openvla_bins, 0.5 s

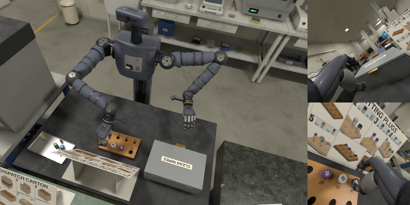R -288 235 1212, -6 63 77, -47 66 -58, 37, tips 15 21 124, 24 73 125, 6 73 125, -10 40 66, -22 40 59. L 198 152 1247, -9 99 8, 0 -8 100, 50, tips 15 -15 124, 21 -79 126, 4 -79 125, -12 -80 122, -27 -82 110. Base. Camera 2005, 6 -63 -77

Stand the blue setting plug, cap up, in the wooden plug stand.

51 111 133 127 145 149 93 128 129 128 128 128 128 128 127 128 128 128 128 128 128 128 129 128 128 128 128 128 131 128 128 128 128 128 128 128 128 128 128 128 128 128 128 128 128 128 128
